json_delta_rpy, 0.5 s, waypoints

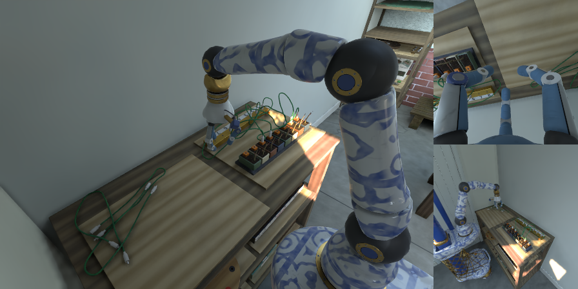R 515 -7 1081, 0 0 -100, 73 69 0, 49, tips 0 -33 147, 28 16 147, -28 17 147. Base. Camera 106 406 1537, 56 -55 -63, -72 -69 -3

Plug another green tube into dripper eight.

{"arm": {"position": {"x": 72.2, "y": 83.6, "z": -5.4}, "rotation": {"roll": 2.3, "pitch": 0.1, "yaw": 32.8}, "grip": 0.35, "thumb": {"thumb_x": 0.0, "thumb_y": -0.5, "thumb_z": -0.1}, "index": {"index_x": 1.0, "index_y": 0.4, "index_z": -0.2}, "middle": {"middle_x": 0.3, "middle_y": 0.0, "middle_z": -0.3}}, "base": {"forward": 0.0, "left": 0.3, "turn_left": 0.0}}
